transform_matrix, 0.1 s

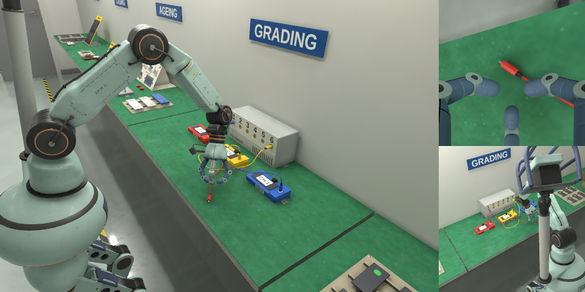R 410 -169 49, -34 -37 -87, 58 65 -50, 31, tips 0 -24 132, 21 12 133, -20 11 133. Base. Camera -28 -858 686, 48 72 -50, 84 -55 2
matrix: -0.745 0.577 -0.335 0.410 0.667 0.646 -0.370 -0.169 0.003 -0.500 -0.866 0.049; gripper: 0.031; thumb: 0.000 -0.024 0.132; index: 0.021 0.012 0.133; middle: -0.020 0.011 0.133
base: 0.000 0.000 0.000

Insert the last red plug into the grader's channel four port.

matrix: -0.748 0.575 -0.333 0.408 0.664 0.649 -0.372 -0.170 0.003 -0.499 -0.867 0.047; middle: -0.020 0.012 0.133
